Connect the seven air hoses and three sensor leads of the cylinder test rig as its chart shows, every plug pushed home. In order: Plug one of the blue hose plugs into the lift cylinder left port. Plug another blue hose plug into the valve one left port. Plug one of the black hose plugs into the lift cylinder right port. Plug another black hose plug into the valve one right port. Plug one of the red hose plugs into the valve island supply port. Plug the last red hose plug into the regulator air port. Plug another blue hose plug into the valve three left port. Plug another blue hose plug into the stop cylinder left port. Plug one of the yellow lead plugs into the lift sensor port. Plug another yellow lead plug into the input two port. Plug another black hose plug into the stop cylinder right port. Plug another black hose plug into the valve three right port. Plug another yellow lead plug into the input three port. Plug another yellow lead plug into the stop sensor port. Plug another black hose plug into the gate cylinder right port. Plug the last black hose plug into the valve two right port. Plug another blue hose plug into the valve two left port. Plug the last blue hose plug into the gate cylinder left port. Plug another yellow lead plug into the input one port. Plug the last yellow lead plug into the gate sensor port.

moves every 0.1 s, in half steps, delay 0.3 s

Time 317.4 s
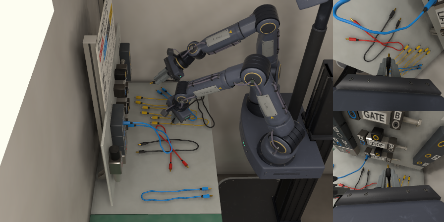C545 R488804599425566490471482594013e598721598 L508827562484596524445471578012e578727527

R485574496514516498500 L442434454483522540500
R483570492514518501500 L444434452485520541500
R478562490517518501500 L443432449485520544500
R470550489517520504500 L444434452486520543500
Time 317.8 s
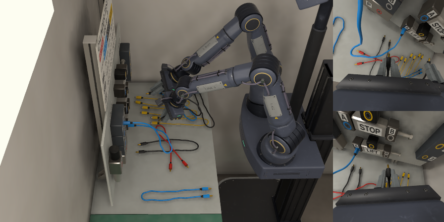C545 R483821599426567503479473594013e582724606 L496814552461591516468471590012e584723523

R463534488518516507500 L441444458487516538500
R459522490517514508500 L437456467488512534500
R461512491512510507500 L434472477489508527500
R468506495505506507500 L439486490490502515500
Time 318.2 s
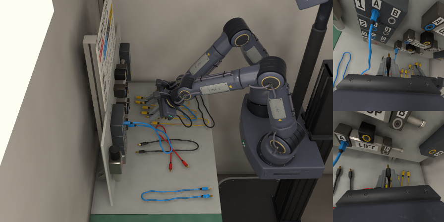C545 R477833597427565521493462592013e571733594 L484800542438577515490474596012e589721517

R478502498 L457494496492500509500
R492498501 L477498500495500503500
R497496500 L493498499
L499498502
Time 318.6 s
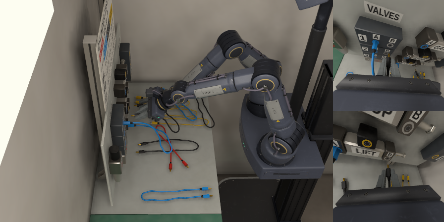C545 R469836595425559530500455589013e565742586 L470795538427567512499481598012e584723516

L502498501
hold
hold
hold
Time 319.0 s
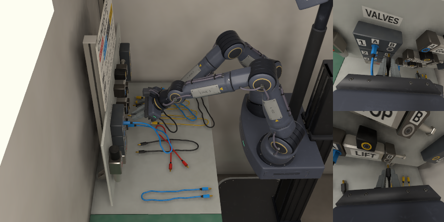C545 R468836595425559530500455589013e564742586 L468795538426567511499482598012e582724518

R501496498 L502496501
R500494497 L500494503
R497492497 L497494503
R494494498 L493496502
R491496498 L492496501
R490498500 L492498501
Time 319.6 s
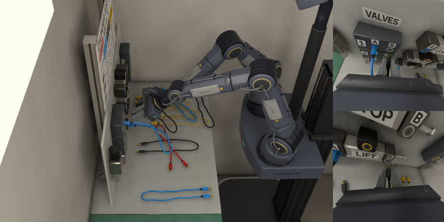C545 R468835595425559530500455589013e564742586 L467795538426567511499482598012e582724518

R490498502 L492498501
R490498502 L492498501
R490498500 L492498501
R490498500 L492498501
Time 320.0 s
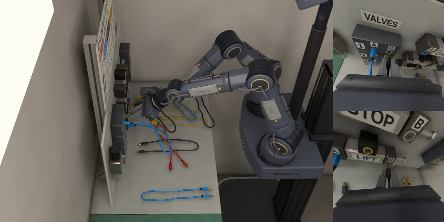C545 R466835594425559530500455589013e563743587 L465795538426567511499482598012e580725518

R490498500 L489498501
R487498500 L486498502
R484498500499498502500 L484500500
R482498501 L484500500
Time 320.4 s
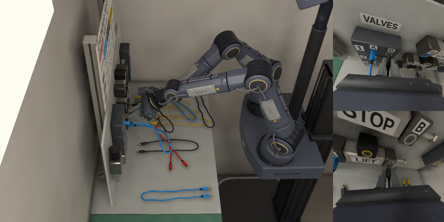C545 R464835594425559530501455589013e562744587 L464794538426567511499482598012e579726518

R482498501 L483500502
R477498500 L479500501500500503500
R474498500 L476500501
R472498500 L472500500
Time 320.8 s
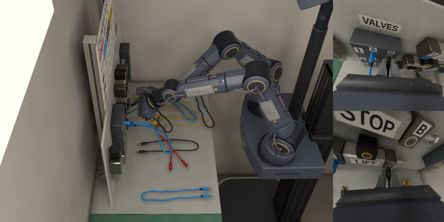C545 R463835594426560530500456590013e560744588 L462794538427567511499482598012e577727518

R477500500 L477500500
hold
hold
R487498500 L489498501
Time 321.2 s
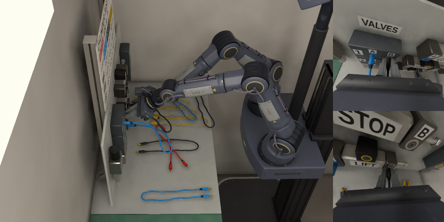C545 R461835594426560530500455590013e559745589 L461794538427567511499482598012e575728518

R497498500499498504510 L497500500500500503511
R499498502 L499498502
L499498502
hold
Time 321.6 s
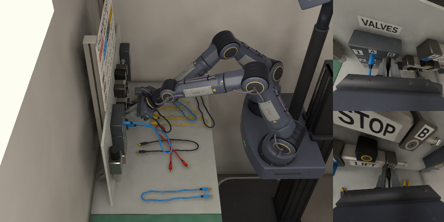C545 R461835594426560530500455590013e559745589 L461794538427567511499482598012e575728518

hold
R504498498
hold
hold
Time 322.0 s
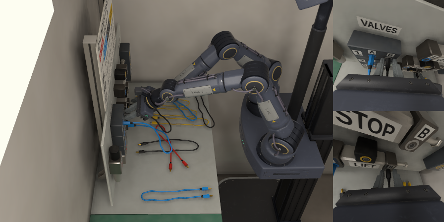C545 R460835595425560529500456590023e559745588 L460794538426567511499482598023e576727518

hold
R511490496 L507496498
R523480493497500500500 L513490497500500500517
R545468485493496499500 L522480498
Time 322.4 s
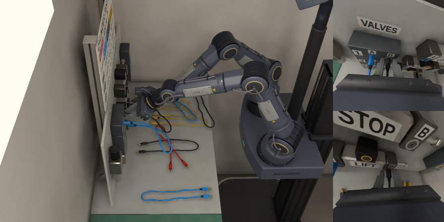C545 R461835594425559529500456590023e560745588 L460794538426566511499482598023e576727518

R563458482491490498500 L532474498
R578452473488480496500 L544468497500498497500
R588454471485468493500 L555466495501496493500
R595458468483458489500e575436573 L563468495503492490500
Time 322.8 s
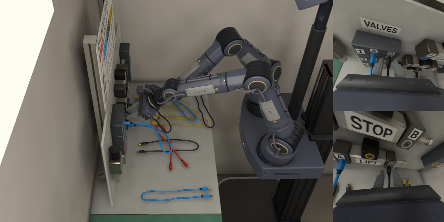C545 R467830592425560526498459591023e564741589 L463792537426566511499482598035e579726517

R598462468483452486500e573446585 L568474496504490485500
R589470466486452486500e563460571 L566482494505490481500
R576482469488456486500e556476520 L563488495505490481500
R572496468491456485500e546484504 L566490491506488479500
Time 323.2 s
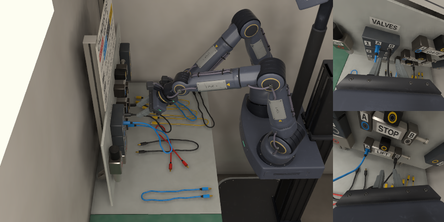C545 R485821585425566500473469591023e579727599 L475786536430570510494481598040e588722515

R579510463493452487500e523490529 L573490489508488478500
R583522464494448488500e502496548 L574494488507488475500
R587530465496444486500e492500542 L571504485507488475500
R592536466497442487500e487504526 L566516479507488475500
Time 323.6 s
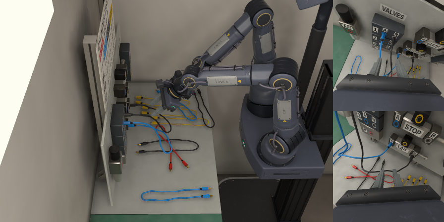C545 R502818578437573472442480579023e592720608 L489783534440579508483478596040e597719512

R593536467497442487500e482504509 L559528471506486477500
R594538466498442486500e477508497 L556536465506486477500
R590540465500440487500 L553542463506486477500
R578542460500442490500 L549542462506486477500
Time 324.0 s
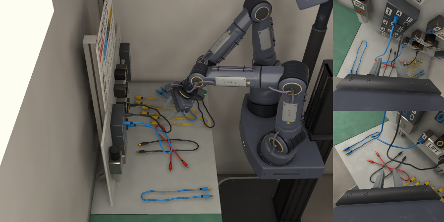C545 R520824571460576449414489550023e592720617 L503785531454588507471477593040e604718507

R563548451498442493500 L547540464506486477500
R549554442495442493500 L549540465508484478500
R543558434494442495500 L550540466508484478500
R538560430493444497500 L552540467508482478500
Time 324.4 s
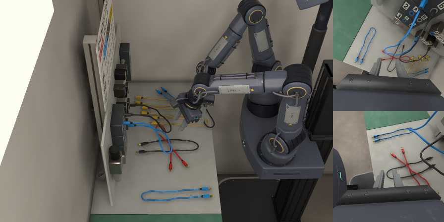C545 R538833563491578438401496510023e586722615 L513794523468595507458479588040e606718503

R535558428493446497500 L548538469506482479500
R522552431492450494500 L549538470508482478500
R497544443492460494500 L549538470509482479500
R463534463491472495500 L549538470511480480500
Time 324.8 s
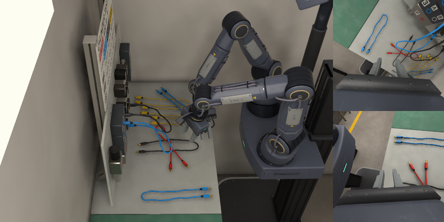C545 R546846549520575437405499469023e570731603 L523802516482598510444482581040e607719501

R425522481494486498500 L549538470511480480500
R401512495496496499500 L546534475509482482500
R396508501496500499500 L540528479510484485500
R407506504 L534522484507488488500
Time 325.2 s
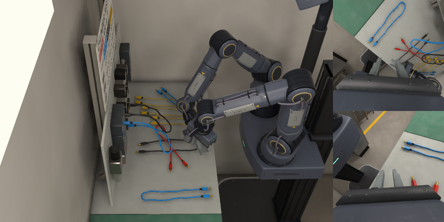C545 R542854538540570441417501445023e558745591 L533811509495599515431486571040e607719499

R433502503497502500500 L523514488506492492500
R463500501 L515508494504496495500
R486500502 L508504499501498498500
R496500502 L504500501
